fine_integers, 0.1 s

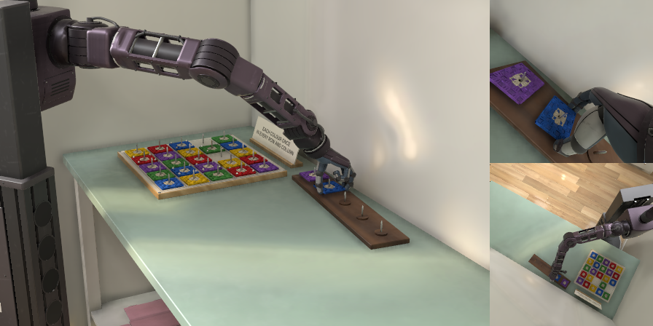R 319 -661 25, 0 0 -100, 75 -66 0, 55, tips 12 6 104, 20 73 105, 6 73 105, -8 34 55, -18 33 49. Base. Camera -1325 -1217 717, 85 41 -34, 43 -90 -1
31893,-66138,2487,28651,12884,24,5485,1249,556,10432,2012,7277,10529,575,7324,10530,-824,3415,5458,-1773,3284,4907,0,0,0

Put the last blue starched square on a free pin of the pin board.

31898,-66132,2488,28651,12885,23,3968,1335,1279,10431,2010,6964,10531,475,7013,10525,-826,3416,5218,-1777,3286,4662,-1,-4,0
